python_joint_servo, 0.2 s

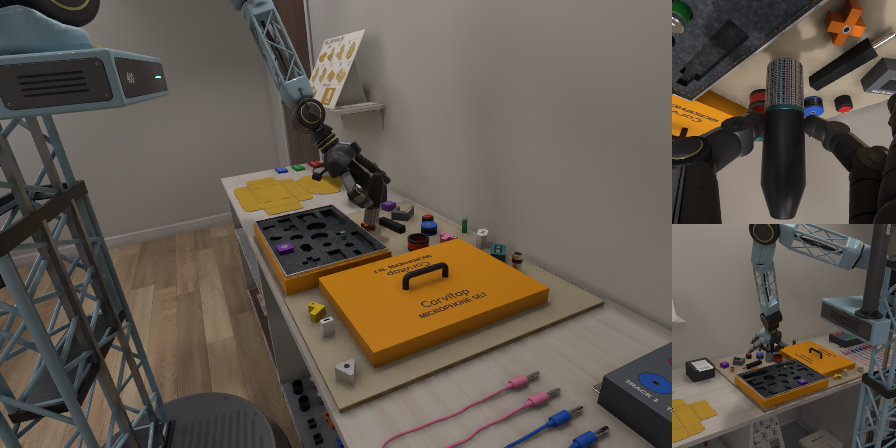R joints -58 69 -27 115 37 -14 -46, 636 215 895, 51 -25 -82, 51 86 6, 35, tips 0 -30 176, 30 105 172, 0 28 178, -30 104 172. Torso joints 758. Base. Camera 353 -745 1242, 17 91 -39, 97 -22 -9
arm.servo_j([-1.005, 1.202, -0.468, 2.011, 0.653, -0.241, -0.801])
arm.gripper.move(0.035)
arm.move_thumb(0.000, -0.030, 0.176)
arm.move_index(0.030, 0.105, 0.172)
arm.move_middle(0.000, 0.028, 0.178)
arm.move_ring(-0.030, 0.104, 0.172)
torso.move(0.758)
base.move(0.000, 0.000, 0.000)

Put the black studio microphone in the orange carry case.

arm.servo_j([-0.858, 1.116, -0.372, 1.986, 0.601, -0.114, -0.796])
arm.gripper.move(0.021)
arm.move_thumb(0.000, -0.016, 0.172)
arm.move_index(0.030, 0.101, 0.175)
arm.move_middle(0.000, 0.008, 0.171)
arm.move_ring(-0.030, 0.100, 0.175)
